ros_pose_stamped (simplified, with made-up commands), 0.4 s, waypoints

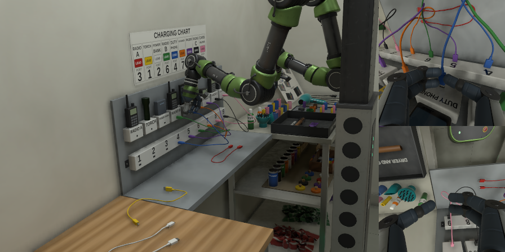R 338 -358 219, 23 0 -97, 1 100 0, 21, tips 0 -19 130, 12 19 130, -12 18 130. L 570 43 217, 15 -39 -91, 10 92 -37, 4, tips 0 11 128, 12 -9 130, -12 -11 131. Base. Camera -281 1555 646, 48 -83 -27, -87 -49 -6
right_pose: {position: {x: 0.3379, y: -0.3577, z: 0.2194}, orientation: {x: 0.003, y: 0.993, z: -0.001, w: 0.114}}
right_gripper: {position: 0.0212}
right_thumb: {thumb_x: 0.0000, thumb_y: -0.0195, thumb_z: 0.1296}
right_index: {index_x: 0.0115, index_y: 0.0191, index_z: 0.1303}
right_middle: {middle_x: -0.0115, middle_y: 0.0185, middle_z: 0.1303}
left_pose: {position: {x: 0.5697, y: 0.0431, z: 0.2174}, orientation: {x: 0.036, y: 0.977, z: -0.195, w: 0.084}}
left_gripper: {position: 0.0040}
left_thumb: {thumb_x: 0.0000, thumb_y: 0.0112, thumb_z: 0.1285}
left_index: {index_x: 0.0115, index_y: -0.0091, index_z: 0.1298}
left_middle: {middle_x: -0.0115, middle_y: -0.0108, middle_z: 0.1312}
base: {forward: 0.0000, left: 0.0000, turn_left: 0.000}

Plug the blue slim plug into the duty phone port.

right_pose: {position: {x: 0.3373, y: -0.3581, z: 0.2194}, orientation: {x: 0.003, y: 0.993, z: -0.002, w: 0.114}}
right_gripper: {position: 0.0211}
right_thumb: {thumb_x: 0.0000, thumb_y: -0.0194, thumb_z: 0.1297}
right_index: {index_x: 0.0115, index_y: 0.0190, index_z: 0.1302}
right_middle: {middle_x: -0.0115, middle_y: 0.0184, middle_z: 0.1304}
left_pose: {position: {x: 0.5739, y: 0.0419, z: 0.2167}, orientation: {x: 0.033, y: 0.975, z: -0.203, w: 0.083}}
left_gripper: {position: 0.0000}
left_thumb: {thumb_x: 0.0000, thumb_y: 0.0056, thumb_z: 0.1258}
left_index: {index_x: 0.0115, index_y: -0.0061, index_z: 0.1278}
left_middle: {middle_x: -0.0115, middle_y: -0.0027, middle_z: 0.1253}
base: {forward: 0.0001, left: 0.0000, turn_left: 0.000}
